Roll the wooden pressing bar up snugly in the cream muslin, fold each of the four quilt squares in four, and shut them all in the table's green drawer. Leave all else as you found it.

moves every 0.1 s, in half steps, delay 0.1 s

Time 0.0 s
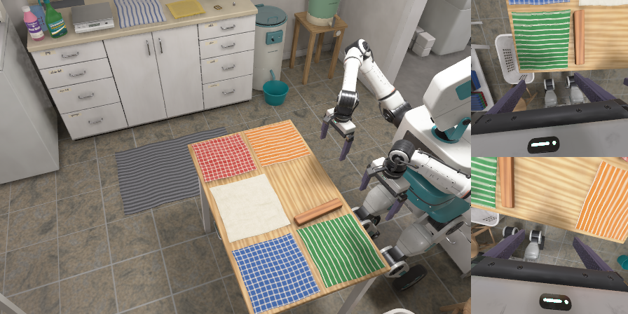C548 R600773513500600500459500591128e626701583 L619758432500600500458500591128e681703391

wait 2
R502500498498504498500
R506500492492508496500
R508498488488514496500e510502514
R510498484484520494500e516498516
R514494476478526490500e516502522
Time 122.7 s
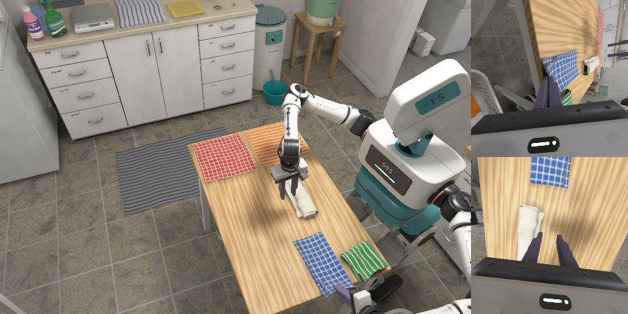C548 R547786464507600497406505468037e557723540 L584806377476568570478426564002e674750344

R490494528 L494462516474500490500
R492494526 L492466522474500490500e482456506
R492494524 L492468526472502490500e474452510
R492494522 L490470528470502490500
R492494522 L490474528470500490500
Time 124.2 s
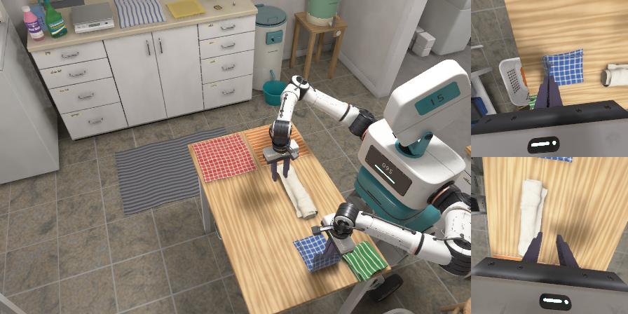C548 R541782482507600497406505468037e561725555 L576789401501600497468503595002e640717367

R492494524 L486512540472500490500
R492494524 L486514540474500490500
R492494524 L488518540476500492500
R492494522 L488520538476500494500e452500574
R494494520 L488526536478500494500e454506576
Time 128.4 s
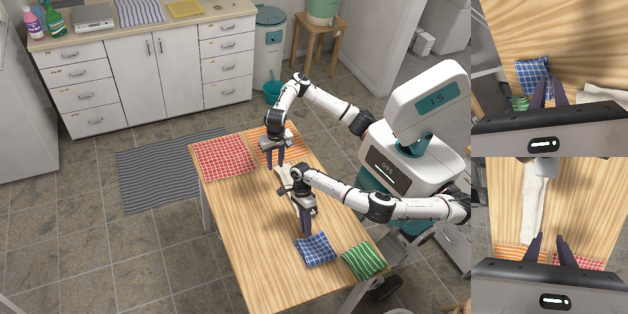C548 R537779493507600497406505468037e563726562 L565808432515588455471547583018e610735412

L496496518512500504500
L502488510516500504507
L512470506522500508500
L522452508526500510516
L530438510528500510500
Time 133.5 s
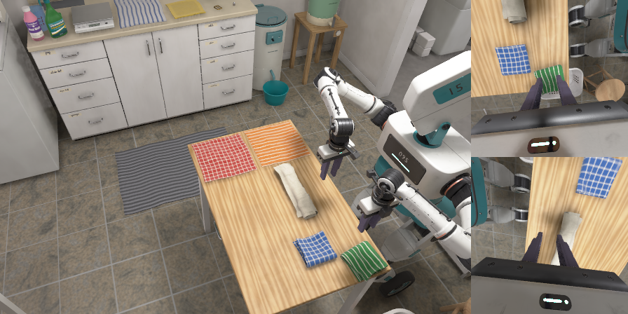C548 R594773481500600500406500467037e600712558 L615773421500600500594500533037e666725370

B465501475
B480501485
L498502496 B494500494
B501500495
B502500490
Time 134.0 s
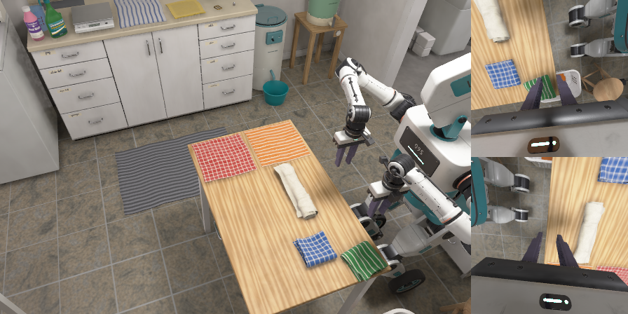C548 R606773491500600500404500473037e614712566 L623773430500600500596500527037e669725375

R500500500 B500500482
B500500474
L500500502 B500500467
L498500502 B500500461
R500500502 B499500455
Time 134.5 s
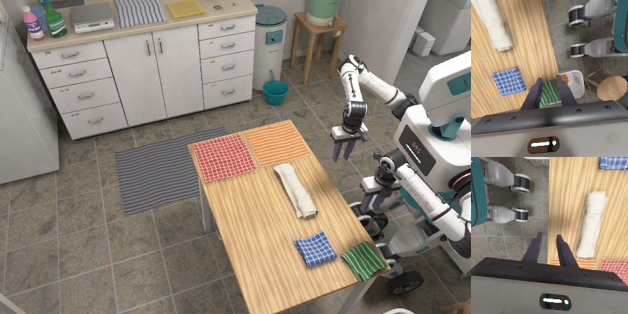C548 R605773500500600500402500482037e621712575 L617773438500600500598500518037e656725380

B499500449
B500500443
B500500438
B500500434
B500500430
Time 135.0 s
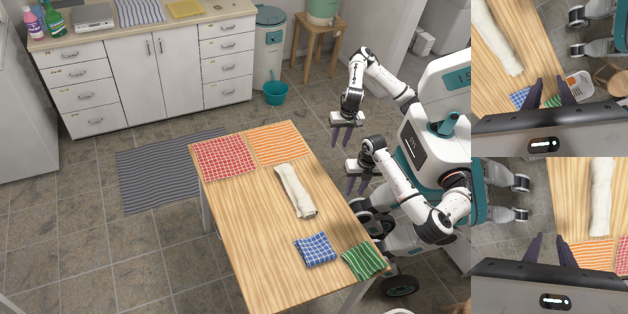C548 R608773522500600500400500503037e641712593 L607773459500600500600500497037e632725394

L500500502 B500500427
B500500423
B500500421
B500500419
B500500417
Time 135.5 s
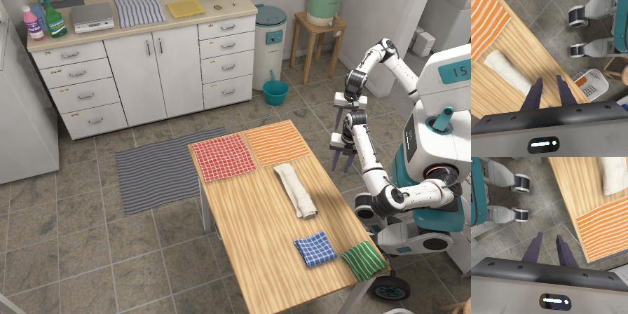C548 R620773549500600500405500532037e672712608 L601773490500600500595500469037e606725421

R502500502 B500500416
B500500416
B500500416
B500500417
B500500419
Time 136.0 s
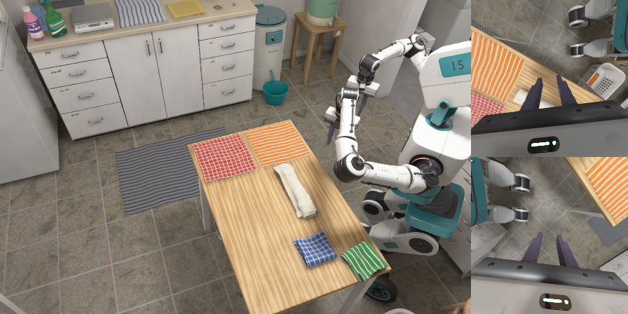C548 R641773575500600500420500560037e709712614 L604773524500600500580500441037e587725457

B500500421
B500500423
B500500427
B500500431
R498500498 B500500435
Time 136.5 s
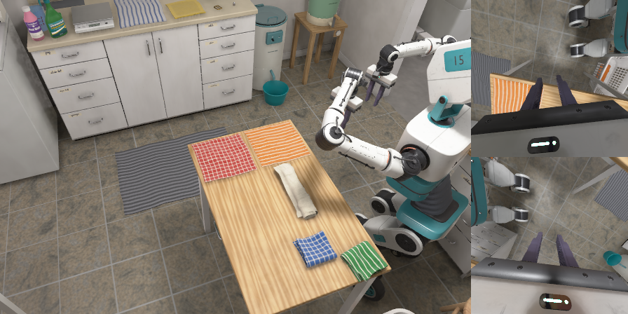C548 R667773590500600500440500580037e742712608 L616773552500600500560500420037e581725492

B500500439
B500500444
B500500450
L498500498 B500500456
B500500462
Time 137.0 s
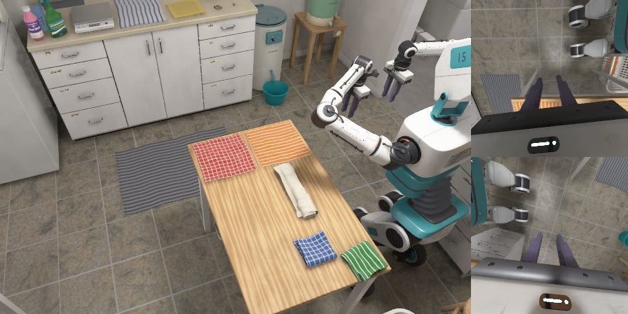C548 R688773597500600500459500591037e764712599 L631773571500600500541500409037e583725518

B500500468
B500500475
R498500500 B500500482
B500500489
B501500495
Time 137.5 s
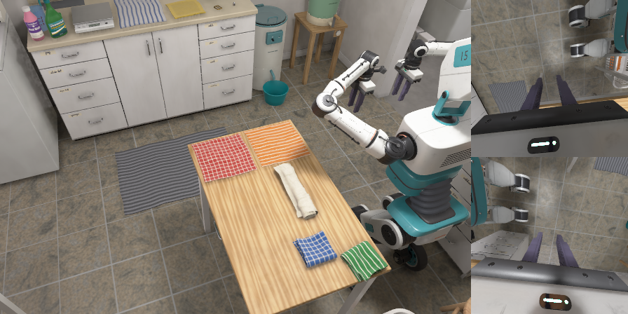C548 R698773598500600500468500595037e773712594 L638773578500600500532500405037e585725529

B504500499
L498500500 B511500500
B519500500
B527500500
B534500500
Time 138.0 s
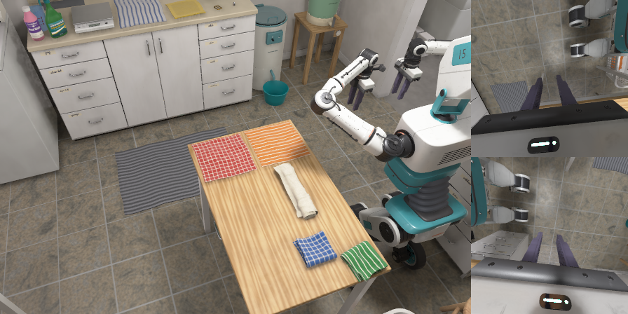C548 R696773604500600500469500595037e771712601 L636773584500600500532500405037e583725536

B541500500
B548500500
B553500500
B558500500
B562500500
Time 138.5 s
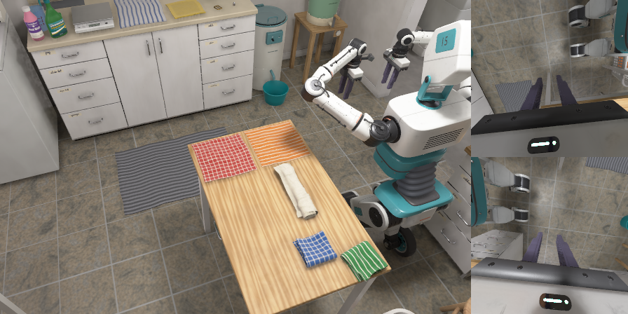C548 R688773628500600500469500595037e762712626 L628773607500600500532500405037e574725561

B566500501
B568500501
B570500500
B571500500
B571500500
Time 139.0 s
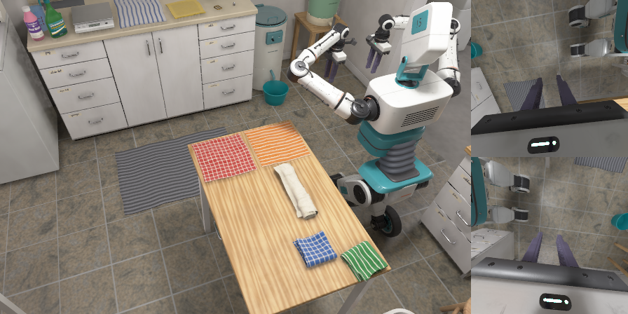C548 R676773662500600500469500595037e750712662 L617773642500600500532500405037e562725597

B570500500
B568500500
B566500500
B562500500
B558500500
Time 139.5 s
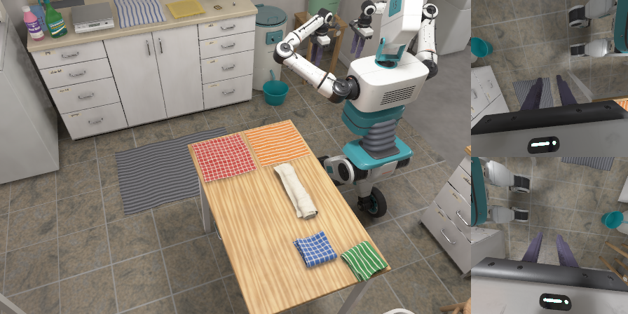C548 R664773698500600500469500595037e738712696 L605773678500600500532500405037e551725631

B552500500
B547500500
B540500500
B534500500
B526500500
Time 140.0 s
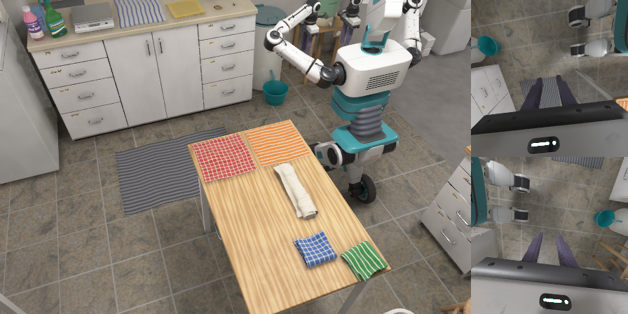C548 R656773723500600500469500595037e730712720 L596773702500600500532500405037e543725654

B519500501
B511500501
hold
hold
B500500500
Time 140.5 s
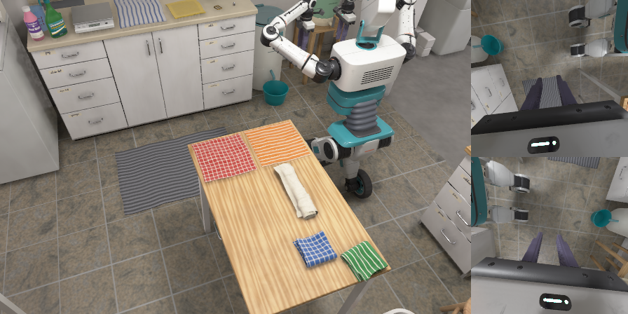C548 R654773729500600500468500595037e729712725 L594773709500600500532500405037e541725659

B502500502
B506500507
B511500514
B515500522
B520501528
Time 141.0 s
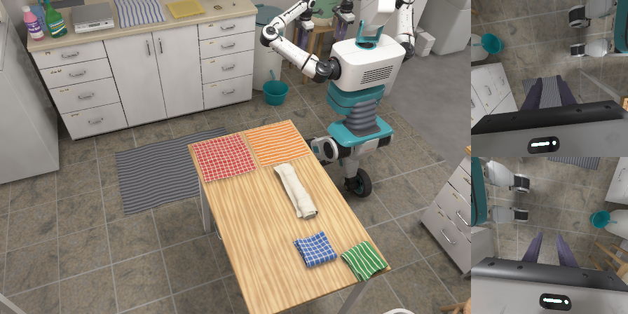C548 R650773732500600500466500594037e723712731 L591773710500600500535500406037e539725658

R498500500 B524501534
L498500500 B529501541
B532501547
B536502552
B540502557
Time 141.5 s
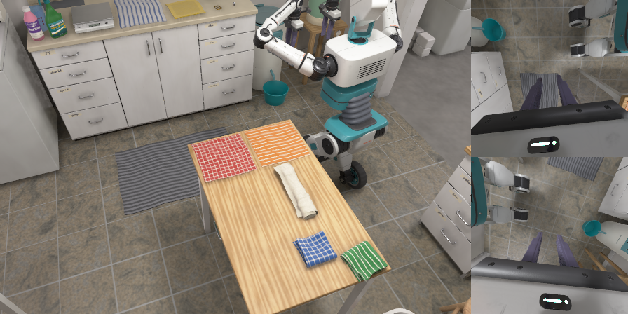C548 R628773742500600500452500588037e699712754 L573773711500600500548500413037e529725652

L498502500 B544502562
B546503567
B549503571
R498500498 B552504574
L500500500 B554504577
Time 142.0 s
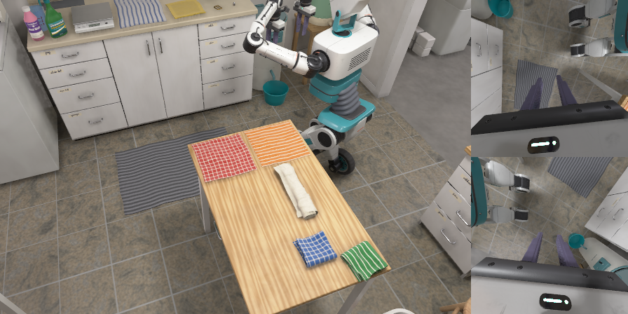C548 R590773752500600500432500573037e654712782 L544773709500600500569500427037e515725640

B555504580
B556504582
L500500498 B558505583
B559505584
B559504584
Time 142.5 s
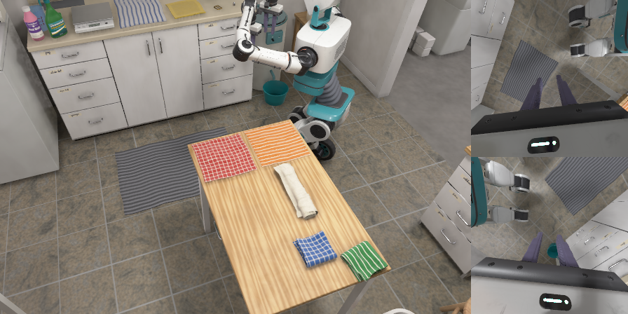C548 R541773751500600500413500549037e592712799 L511773696500600500587500452037e504725621

B558504584
B557505583
B556505582
B555504580
B554504578
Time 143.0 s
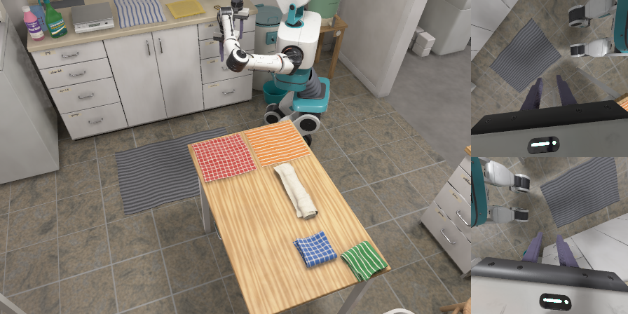C548 R494773734500600500402500519037e528712796 L482773672500600500598500481037e499725599

B552503574
B550503571
B547503567
B543503563
L500500500 B540502558
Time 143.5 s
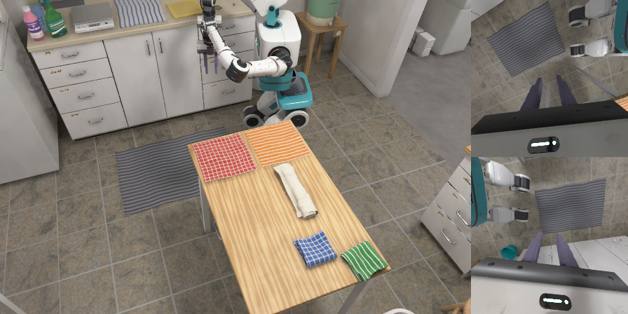C548 R459773709500600500400500492037e477712778 L464773646500600500600500508037e501725581

B536502552
B532501547
B528501541
B525501535
R500500502 B520501528
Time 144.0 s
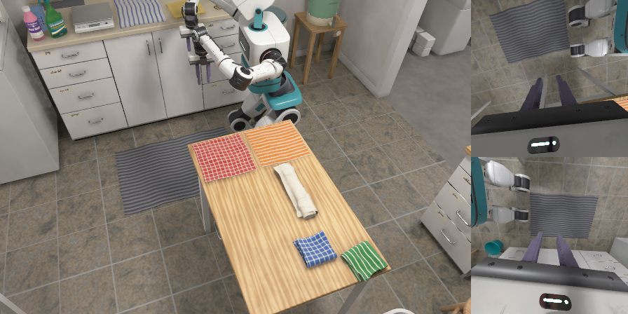C548 R440773687500600500403500474037e447712760 L457773626500600500596500526037e504725569

L500500502 B515500522
L500498502 B510500515
B506500508
R500500502 B503500502
L500500502 B507500500
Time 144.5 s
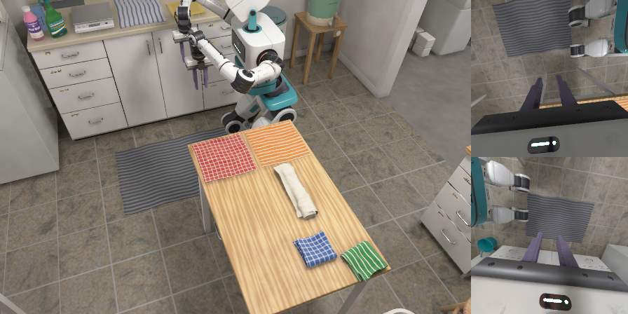C548 R434773679500600500405500468037e439712754 L455773619500600500595500532037e505725566

L500500502 B515500500
B524500500
B532500500
B540500501
B547500501
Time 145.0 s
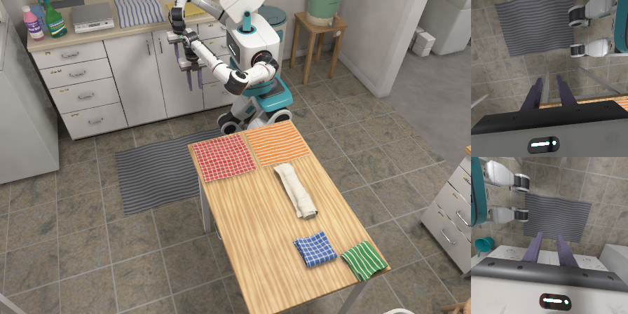C548 R424773675500600500405500468037e425712749 L444773615500600500595500532037e492725562

B553500500
B558500500
B563500500
B566500501
B568500501
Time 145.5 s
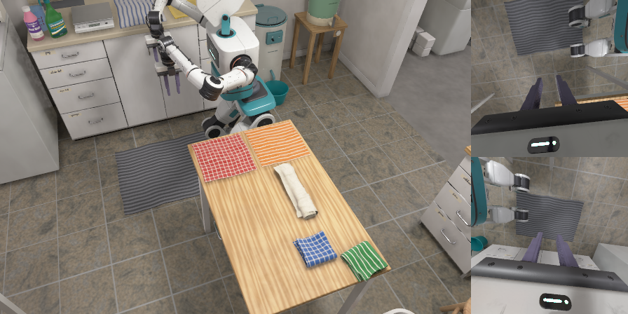C548 R394773665500600500405500468037e395712739 L415773605500600500595500532037e461725551

B570500500
B570500500
B570500500
B568500501
B565500501
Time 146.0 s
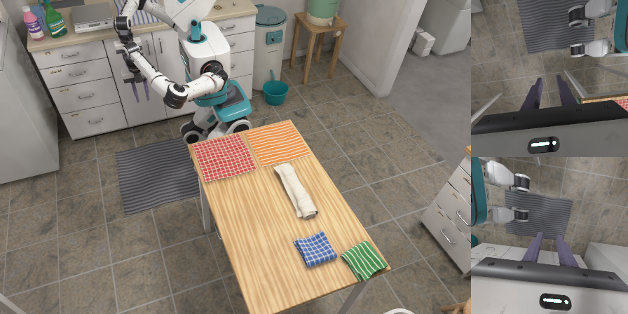C548 R358773652500600500405500468037e359712726 L379773593500600500595500533037e425725539

B561500500
B557500500
B551500500
B544500500
B537500500
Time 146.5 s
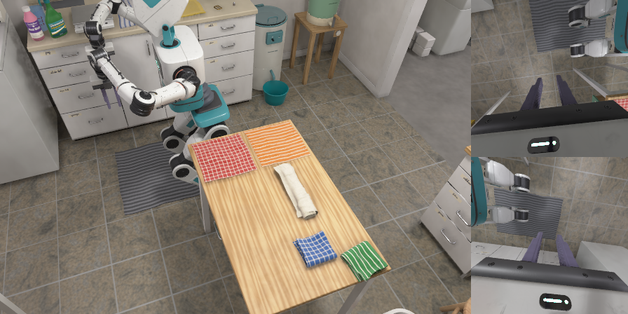C548 R328773642500600500405500468037e330712716 L349773582500600500595500533037e397725529

B530500501
B522500501
B514500500
hold
hold
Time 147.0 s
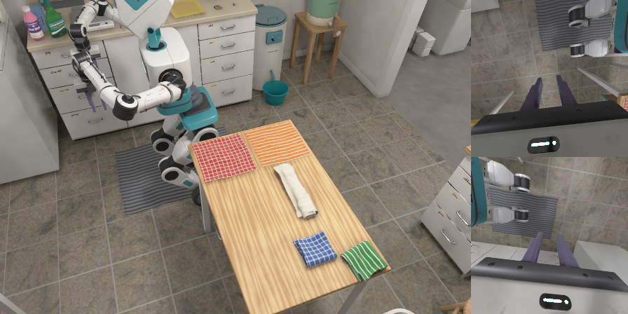C548 R316773638500600500405500468037e320712712 L337773578500600500594500533037e387725525

hold
B502500502
B505500506
B510500512
B514500520
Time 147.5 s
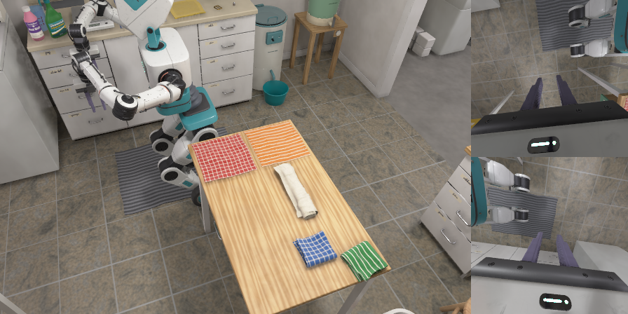C548 R316773636500600500406500467037e318712710 L337773577500600500594500534037e388725524

B519501527
B523501533
R500500498 L500500498 B528501539
B532501545
B535501551
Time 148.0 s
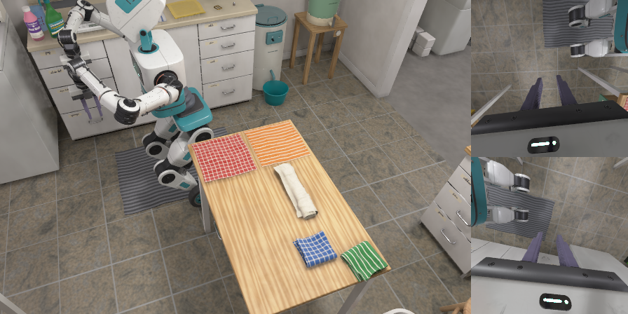C548 R307773619500600500411500455037e298712691 L335773563500600500589500545037e393725516

B539502557
R500500498 L502500500 B542503561
B546503566
B548503570
B551503573
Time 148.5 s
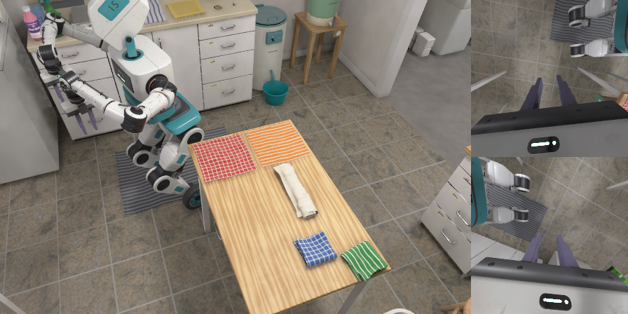C548 R296773584500600500423500436037e270712650 L337773536500600500577500564037e404725503

B553504576
L500502498 B555504579
B556504582
B557504583
B558505584
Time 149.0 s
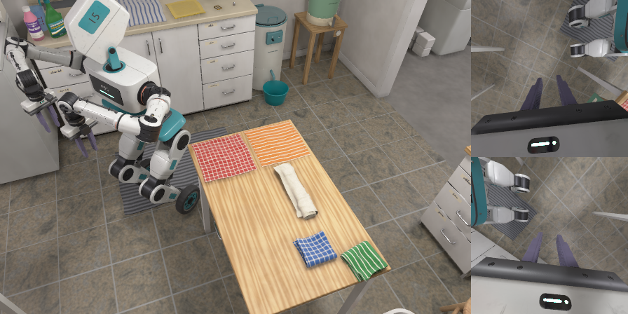C548 R294773537500600500445500416037e250712592 L347773503500600500554500584037e421725491

L502500500 B558505584
B558505584
R502500500 B557504583
B557504582
B555504580
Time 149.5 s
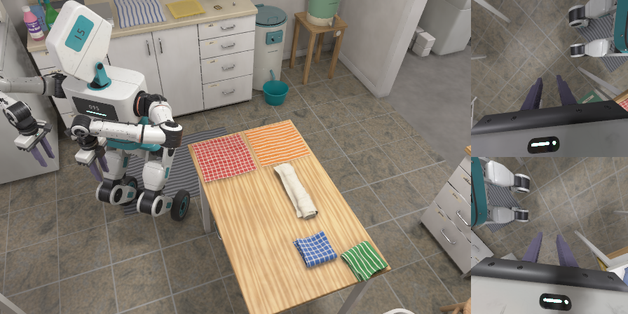C548 R308773488500600500474500403037e249712527 L369773473500600500525500597037e443725485

B554504578
B552504575
B550503572
B547503568
B543503564
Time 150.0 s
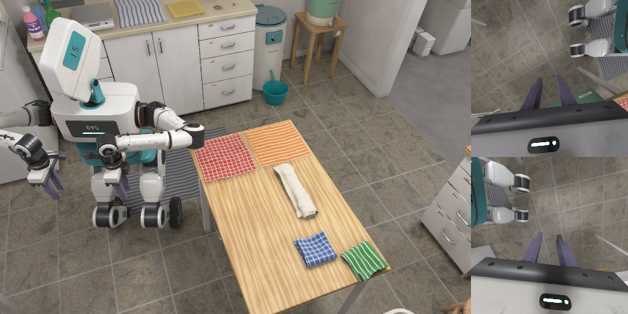C548 R333773450500600500503500400037e264712471 L396773453500600500497500600037e463725485

B540502559
B537502553
R498500500 L498498500 B533501548
B529501542
B525501536
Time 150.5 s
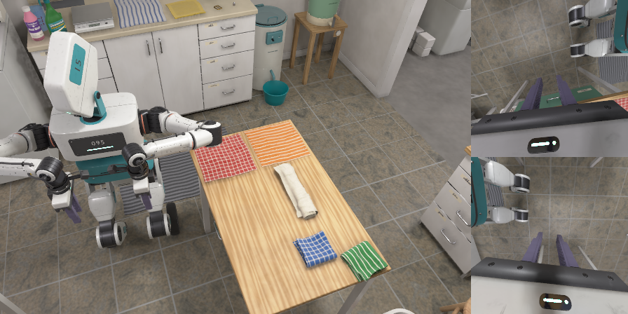C548 R357773428500600500523500403037e284712436 L418773444500600500476500597037e476725489

R498500502 L498500500 B521501529
B516500523
B511500517
R498498500 L498500500 B506500510
hold
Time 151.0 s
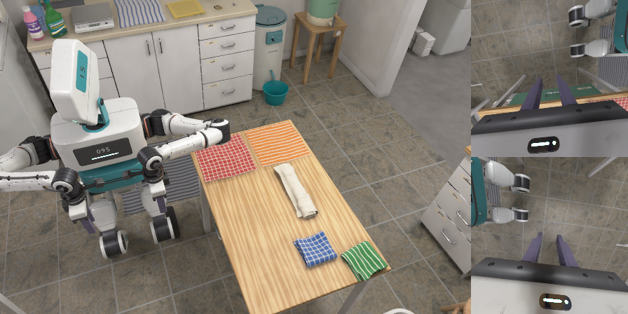C548 R369773420500600500532500405037e294712423 L428773441500600500467500594037e481725491

hold
hold
B505500501
B515500501
B528500500
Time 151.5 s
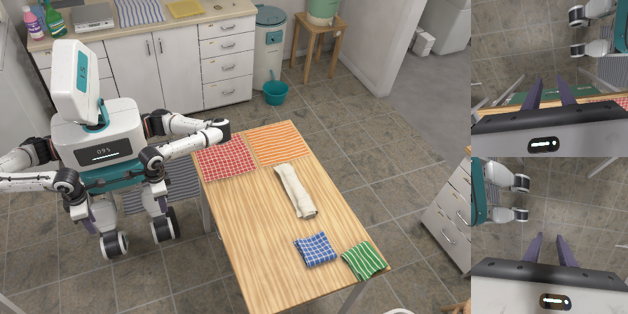C548 R369773419500600500533500405037e295712421 L429773440500600500467500594037e482725489

B540500500
B550500500
B557500500
B562500500
B564500500
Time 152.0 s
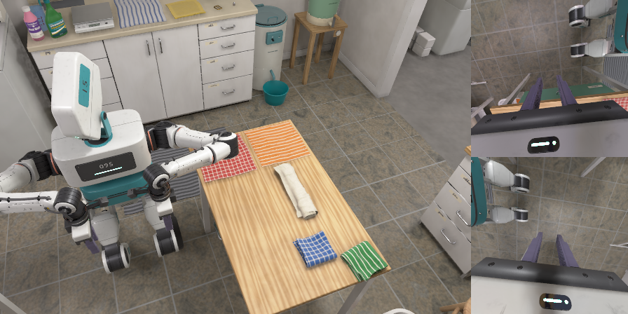C548 R378773395500600500533500405037e304712395 L437773416500600500467500594037e491725463

B562500500
B557500500
B550500500
B541500500
B530500500
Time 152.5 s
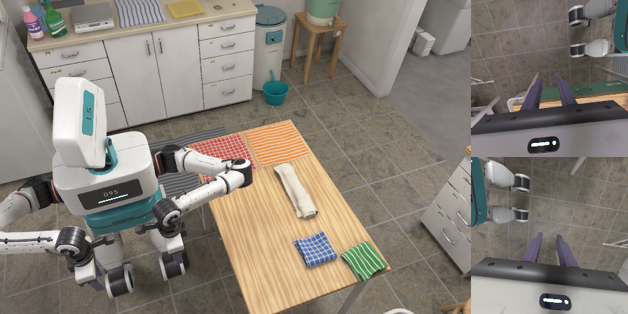C548 R388773365500600500533500405037e314712367 L448773387500600500467500594037e501725435

B517500500
hold
hold
B500500500
B501500503
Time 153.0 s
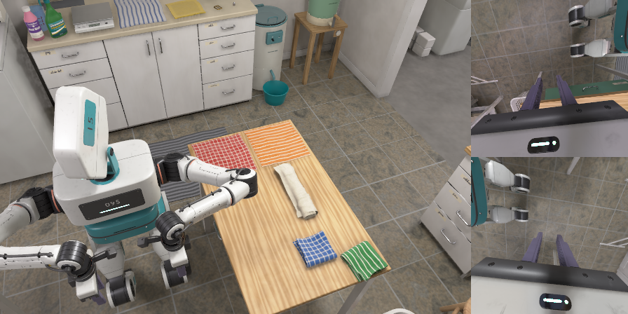C548 R390773360500600500533500405037e315712363 L450773381500600500467500594037e502725431

B501500508
B501500515
B501500522
B501500529
R502500500 B500500535
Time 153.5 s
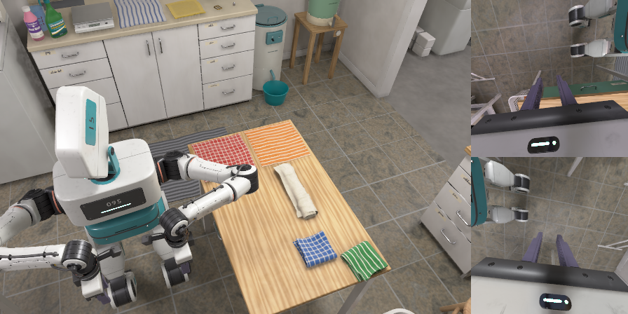C548 R396773360500600500538500407037e322712359 L454773384500600500462500593037e504725439

L502500502 B500500542
B500500548
B500500553
B500500558
B500500563
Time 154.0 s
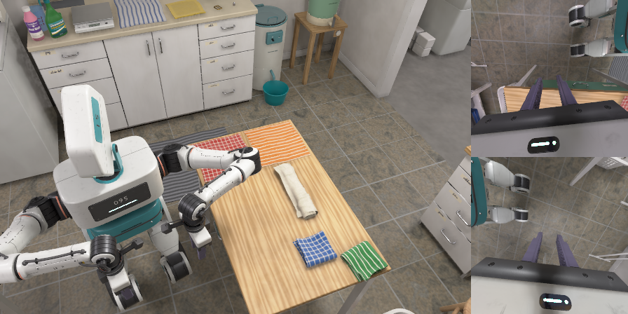C548 R413773365500600500553500415037e342712350 L467773399500600500446500584037e506725463

B500500567
B500500571
B500500575
L500500502 B500500578
R502500502 B500500580
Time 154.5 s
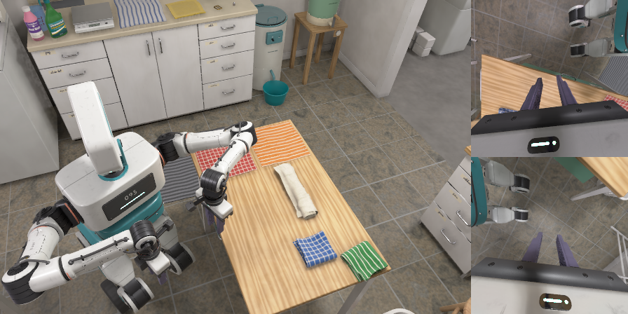C548 R438773377500600500574500433037e374712344 L480773424500600500426500567037e501725497

B500500582
B500500584
B500500584
B500500584
B500500584
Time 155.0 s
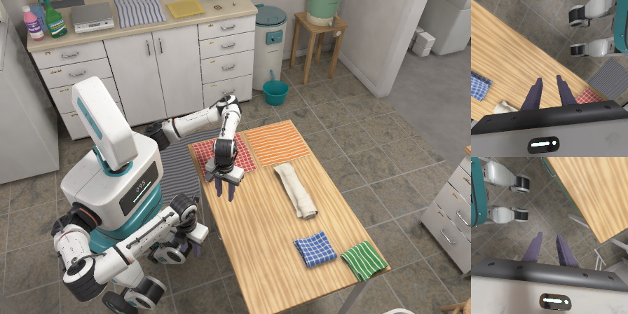C548 R461773400500600500591500459037e411712349 L487773458500600500409500541037e484725534

B500500583
B500500581
B500500579
B500500576
B500500573
